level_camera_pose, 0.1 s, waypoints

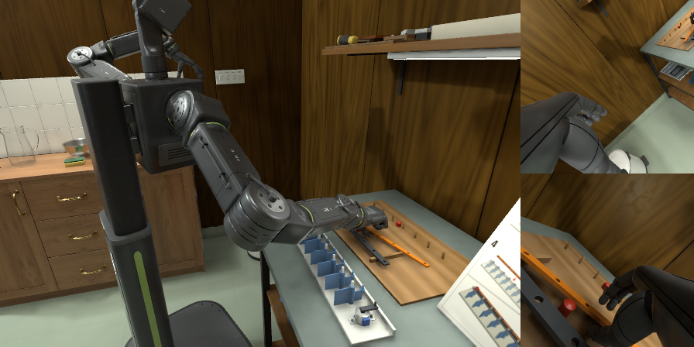R 312 482 747, 34 91 25, 79 -42 44, 26, tips 12 20 104, 19 58 105, 5 59 105, -8 34 56, -17 33 50. L -297 79 1291, 0 100 -1, -99 0 -17, 81, tips 13 10 103, 18 -89 104, 3 -90 105, -11 -90 102, -24 -88 86. Camera 1310, -1 36 93, 100 4 0
R578620437534591525579458544026t500500500i500500500m500500500r500500500l500500500 L426520573500600499401500483081t500500500i500500500m500500500r500500500l500500500

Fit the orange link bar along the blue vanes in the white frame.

R578621437534591525579458544026t500501500m500499500l499500499 L425520573
